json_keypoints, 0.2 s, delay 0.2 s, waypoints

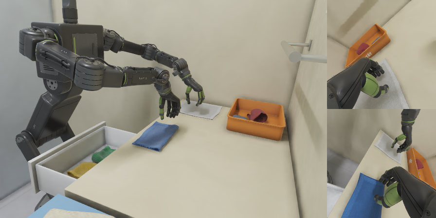R 485 76 892, 0 -9 -100, 18 98 -9, 40, tips 15 19 124, 21 74 125, 4 75 125, -13 74 122, -28 76 109. L 541 344 890, 0 -1 -100, -100 4 0, 35, tips 15 -22 124, 21 -72 125, 4 -72 125, -12 -73 122, -28 -74 109. Base. Camera 859 -877 1293, -35 87 -34, 92 39 5
{"right": {"points": [485.8, 87.1, 1011.8, 480.0, 46.8, 895.0, 490.8, 105.6, 889.6], "thumb": [14.9, 19.3, 124.1], "index": [20.8, 74.1, 125.4], "middle": [3.9, 74.6, 125.3], "ring": [-12.6, 74.3, 122.0], "little": [-27.7, 76.4, 109.2]}, "left": {"points": [541.2, 344.6, 1009.6, 513.9, 345.2, 889.6, 568.5, 342.8, 889.6], "thumb": [14.9, -22.1, 124.4], "index": [21.2, -71.7, 125.3], "middle": [3.7, -71.7, 125.1], "ring": [-12.5, -72.6, 121.9], "little": [-27.8, -74.2, 108.9]}, "base": [0.0, 0.0, 0.000]}

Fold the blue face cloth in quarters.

{"right": {"points": [485.3, 113.4, 1004.5, 483.9, 69.7, 888.8, 487.5, 129.1, 881.8], "thumb": [15.0, 19.2, 124.1], "index": [20.7, 74.2, 125.4], "middle": [4.0, 74.7, 125.3], "ring": [-12.6, 74.3, 121.9], "little": [-27.7, 76.6, 109.2]}, "left": {"points": [541.1, 344.3, 1009.9, 513.9, 344.9, 889.9, 568.3, 342.5, 889.9], "thumb": [15.0, -21.9, 124.4], "index": [21.2, -71.4, 125.3], "little": [-27.7, -74.4, 108.9]}, "base": [0.1, -0.2, 0.000]}
